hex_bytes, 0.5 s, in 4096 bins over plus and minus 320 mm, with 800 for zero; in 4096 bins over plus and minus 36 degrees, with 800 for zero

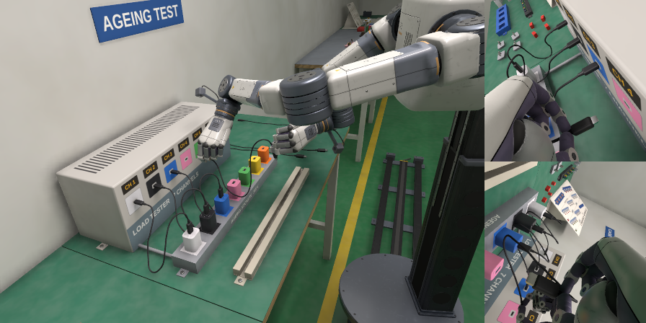R 47 414 824, -92 28 28, -29 1 -96, 0, tips 17 35 106, 19 49 108, 6 45 62, -10 43 56, -22 42 51. L -135 466 855, -17 98 8, 43 0 90, 0, tips 17 -35 107, 19 -49 108, 6 -45 62, -10 -44 55, -22 -42 50. Base. Camera 608, -3 49 87, 100 7 0

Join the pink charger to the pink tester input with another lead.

8DF82991D7F0654807FFF8007FA806800800806800800800800800800800800800806801866800800800FEE800800800800800800800800800800800800800800800800800800
